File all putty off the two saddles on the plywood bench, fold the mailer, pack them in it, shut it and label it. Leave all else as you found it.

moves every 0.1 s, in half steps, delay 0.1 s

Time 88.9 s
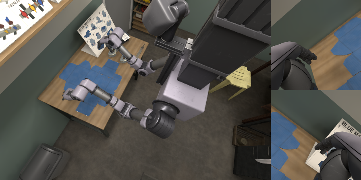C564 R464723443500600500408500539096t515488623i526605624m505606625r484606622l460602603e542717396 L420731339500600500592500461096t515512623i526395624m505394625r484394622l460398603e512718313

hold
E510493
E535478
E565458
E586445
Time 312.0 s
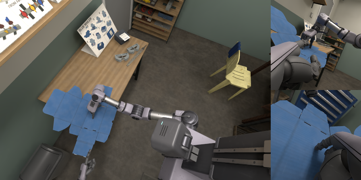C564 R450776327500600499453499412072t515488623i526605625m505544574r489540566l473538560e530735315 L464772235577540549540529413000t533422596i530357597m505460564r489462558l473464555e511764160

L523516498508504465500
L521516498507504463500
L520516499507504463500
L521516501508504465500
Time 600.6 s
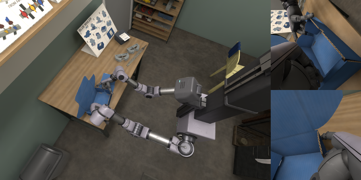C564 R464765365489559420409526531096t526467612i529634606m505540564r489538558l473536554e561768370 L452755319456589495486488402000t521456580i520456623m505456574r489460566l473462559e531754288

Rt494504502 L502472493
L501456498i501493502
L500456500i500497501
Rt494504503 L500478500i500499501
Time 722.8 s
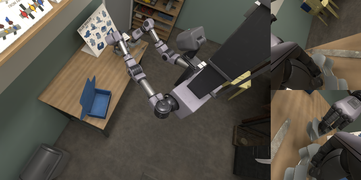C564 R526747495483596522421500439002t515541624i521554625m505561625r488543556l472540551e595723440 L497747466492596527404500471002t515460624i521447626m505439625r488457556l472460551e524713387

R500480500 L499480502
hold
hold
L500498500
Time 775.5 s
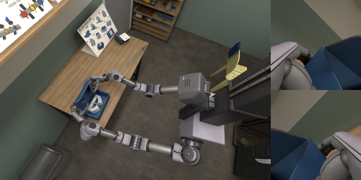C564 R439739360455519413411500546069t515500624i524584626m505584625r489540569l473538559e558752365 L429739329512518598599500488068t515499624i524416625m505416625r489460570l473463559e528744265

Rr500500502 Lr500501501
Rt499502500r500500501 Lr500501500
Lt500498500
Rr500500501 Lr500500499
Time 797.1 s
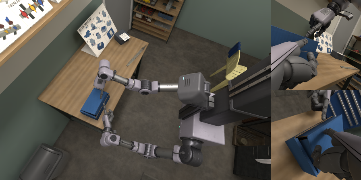C564 R460743370476590535487533406000t532578596i531647591m505540564r489537558l473536554e542718357 L489762322553538576570530435000t531417587i531351589m505460564r489462559l473464554e556774253

R504528499496496501500i499495508 L523482476i499504505
R504528501496496501500i499496507 L523482478i499504505
R502526501496498501500i499496507 L523484476
R500524502496498499500i499493508 L520486481
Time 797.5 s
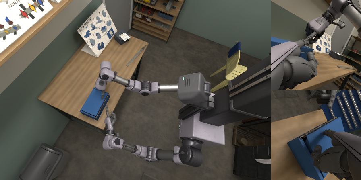C564 R461750369474592531489529405000t532578596i530645596m505540564r489537558l473536554e544724358 L494758316553538576571529435000t531417587i530356595m505460564r489462559l473464554e559776248

R500524502496498499500i499492508 L510492489i500501501
R499522502496498501500i500501499
R499518502 L500500500
R500516500500498500500i501505494
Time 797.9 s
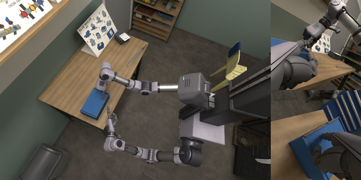C564 R461754370474593527490525404000t532578596i530640602m505540564r489537558l473536554e545726359 L496756314553538575570529435000t531417587i530357597m505460564r489462559l473464554e560777244

R501512496i501505494
Ri501505494
hold
Ri501504493
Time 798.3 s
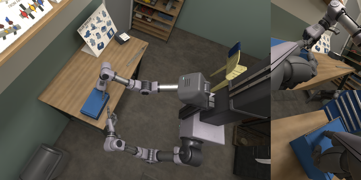C564 R461755370474593526491524403000t532578596i531645595m505540564r489537558l473536554e545726360 L496756314553538575570529435000t531417587i530357597m505460564r489462559l473464554e560777244

Ri501504493
hold
R500494498i501504493
R500482498i501504493
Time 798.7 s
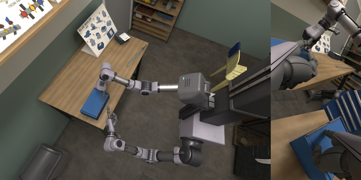C564 R461756370474593526491525403000t532578596i531647592m505540564r489537558l473536554e545727360 L496756314553538575570529435000t531417587i530357597m505460564r489462559l473464554e560777244

R505464505i500503495
R514450513i500499501
R519446518i500498503
R519448518i500498502
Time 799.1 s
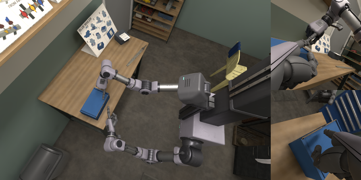C564 R463747371473593527491525404000t532578596i531647593m505540564r489537558l473536554e544725360 L496756314553538575570529435000t531417587i530357597m505460564r489462559l473464554e560777244

R513462511
Ri500500499
hold
hold
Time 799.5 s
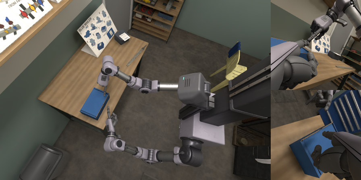C564 R465741373474593527491525404000t532578596i530643597m505540564r489537558l473536554e544723362 L496756314553538575570529435000t531417587i530357597m505460564r489462559l473464554e560777244

hold
Rt500496504i500500499
Rt499478519i499490510m500501502r500500501
Rt493449529i497476520m500501505r500501503l500500501
Rt487426524i497470521m500503508r500501504l500500503
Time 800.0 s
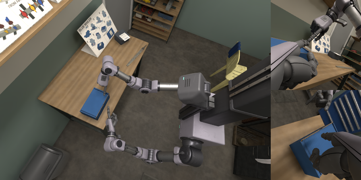C564 R465741373474593527491525404006t532566608i529635606m505540566r489537559l473536554e544723362 L496756314553538575570529435000t531417587i530357597m505460564r489462559l473464554e560777244

Rt484433509i497475514m500502507r500501505l500501504
Rt489456497m500502505r500501504l500501504
Rr500502504
Rt498493498m500501501
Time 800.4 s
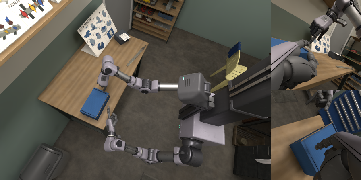C564 R465741373474593527491525404067t516492624i526606624m505543574r489539564l473537559e544723362 L496756314553538575570529435000t531417587i530357597m505460564r489462559l473464554e560777244

Rr500501501
hold
R500500508496506501500t500509502i500497501 L490494502500498494500
R499504523486516503500t500512501i499494501 L473480507501492479500
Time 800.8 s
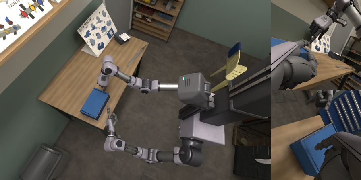C564 R465741373474593526491525404071t515488623i526605625m505544574r489540566l473537559e544723362 L495756314554538576571529435000t531417587i530357597m505460564r489462559l473464554e560777244

R497506536478524503500i499491501 L459470510501486469500
R498508542476526504500t500508500i499490500 L454468513500484467500
R497508540475526506500t500508500i499490500 L455468511500484467500
R499510537475526506500t500510500i499490500 L457468511500484467500
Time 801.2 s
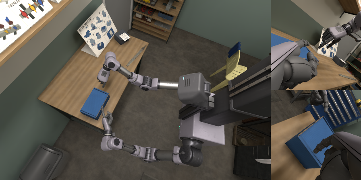C564 R464742381475595516473509404052t515501624i525593626m505544574r489540566l473537559e546727369 L486749317553525581581512443000t531417587i530357597m505460564r489462559l473464554e555774247

R498508535475526506500t500511500i499490500 L457468511500484467500
R497506538475524506500t500512500i499490500 L455466511500484467500
R497506538473524507500t500511500i499489500 L455466511500484467500
R499506537473524507500t500509500i499489500 L455466511500484467500
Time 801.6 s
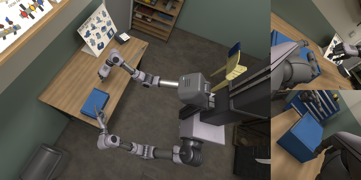C564 R464744388472596503455490411032t515515625i523580626m505544574r489540566l473537559e550732379 L477742319548512587588490453000t531417587i530357597m505460564r489462559l473464554e550770251

R501506537473524507500t500507500i500495500 L457468511500484465500
R499506537473524507500t500501500i500495500 L458466513500484465500
R499506537473524507500t500502500i500496500 L458466513500484467500
R499504537473522507500t500503499i500494499 L455466511500484467500
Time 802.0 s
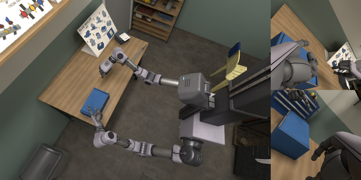C564 R463745396467594489441470425021t515522625i523571626m505544574r489540566l473537559e556737387 L467734322539501592587467463000t531417587i530357597m505460564r489462559l473464554e544765256

R500504535473522507500t501515497i499484496m500500497r500500498l500500498 L457466511500484467500
R500504535473524507500t500501500i500500499m500500499r500499500l500500501 L458466513500484467500
R501504537473524507500i500504501m500500501r500500501l500500501 L458466513498484467500
R501502539473524507500r500500501l500500501 L457466511498484467500
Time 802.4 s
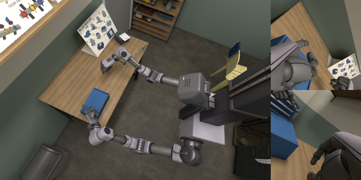C564 R463745403460588476431453445010t516529623i522563624m505544573r489540565l473537559e563742395 L456726325527492596579445473000t531417587i530357597m505460564r489462559l473464554e537758261

R499504539475524506500m500500501 L457464511500484467500
R499506539474524504500i500501500 L458464513500484467500
R501504539474524504500 L467472510500486473500
R502504541474526504500 L485486506499492486500
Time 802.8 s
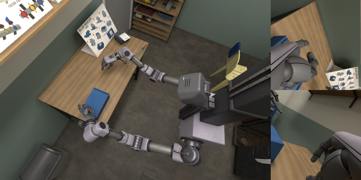C564 R463746412451581467425442469017t515524624i522568626m505544574r489540566l473537560e570746400 L447718327513487598566427482000t531417587i530357597m505460564r489462559l473464554e531748266

R502508541474526504500
R502508541474524504500 L500500500500500500500
R500510543474526504500
R498508542474526504500
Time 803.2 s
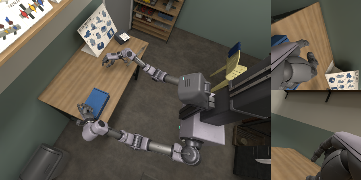C564 R463747421442572462423436496017t515524624i522569625m505544574r489540566l473537560e576750403 L445717327510487599563424484000t531417587i530357597m505460564r489462559l473464554e529745267

R500510541476526502500
R502512543476526502500
R500512541476526504500
R500512541476528504500
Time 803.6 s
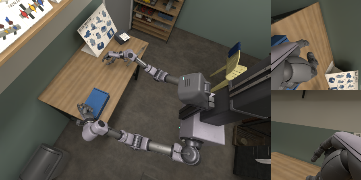C564 R462749430433563461426437524017t515524624i522569625m505544574r489540566l473537560e580753405 L445717327510487599563424484000t531417587i530357597m505460564r489462559l473464554e529745267

R499512539477526506500
R499510537477526506500
R498510535475526506500
R498508532475526508500
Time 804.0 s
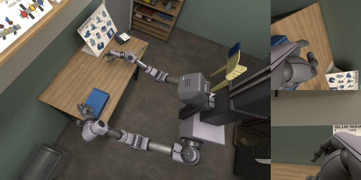C564 R462751439423554465436441549017t515524624i522569625m505544574r489540566l473537560e583755404 L445717327510487599563424484000t531417587i530357597m505460564r489462559l473464554e529745267

R497506521481522507500
R498504509490512502500
hold
hold
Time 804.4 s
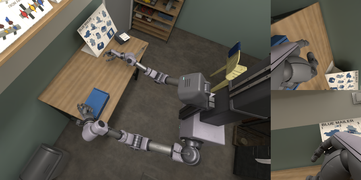C564 R461752443418547468445446563017t515524624i522569625m505544574r489540566l473537560e583758401 L445717327510487599563424484000t531417587i530357597m505460564r489462559l473464554e529745267

hold
B503502494
B508506482
B515511468
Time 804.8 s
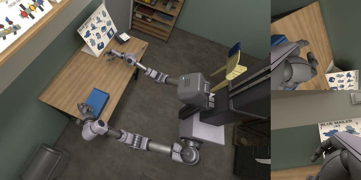C564 R463752445417547470446445564017t515524624i522569625m505544574r489540566l473537560e583758401 L445717329512487599563424483000t531417587i530357597m505460564r489462559l473464554e529745267

L498498501 B522516455
B527519444
B530522437
B533523432
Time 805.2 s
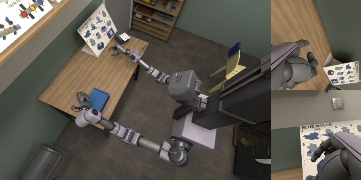C564 R474752463414547482456445571017t515524624i522569625m505544574r489540566l473537560e587758402 L440717351526487596560424474000t531417587i530357597m505460564r489462559l473464554e515745276

B535524428
B535524427
B533523431
B531521435
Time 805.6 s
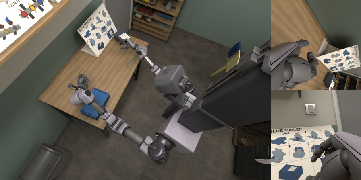C564 R496751486412547502472445579017t515524624i522569625m505544574r489540566l473537560e593758401 L438717384547487588553424461000t531417587i530357597m505460564r489462559l473464554e496745294

L502502499 B528519442
B523516452
R500500500 B517512464
B510508478
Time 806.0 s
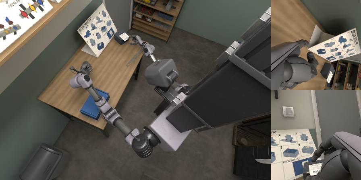C564 R516751500413547516486445582017t515524624i522569625m505544574r489540566l473537560e597758400 L442717409561487579545424453000t531417587i530357597m505460564r489462559l473464554e483745312

hold
hold
hold
hold
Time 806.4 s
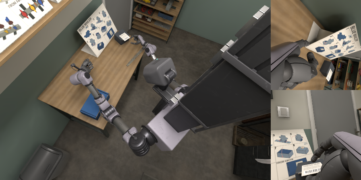C564 R519752501414547518488445583017t515524624i522569625m505544574r489540566l473537560e598758400 L443717413562487577544424452000t531417587i530357597m505460564r489462559l473464554e480745316

hold
hold
hold
R495510509
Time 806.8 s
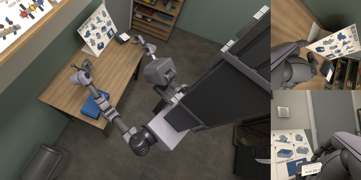C564 R519752501414547518488445583017t515524624i522569625m505544574r489540566l473537560e598758400 L443717413562487577544424452000t531417587i530357597m505460564r489462559l473464554e480745316

R489520520500502500500
R485524525
R484524523
R487526523500502500500
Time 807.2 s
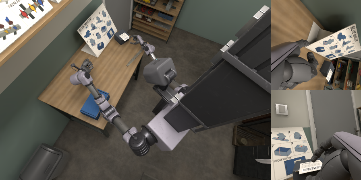C564 R517756505414547519489445583017t515524624i522569625m505544574r489540566l473537560e595755402 L443717413562487577544424452000t531417587i530357597m505460564r489462559l473464554e480745316

R487524523
R485516522
R484506520
R485502519
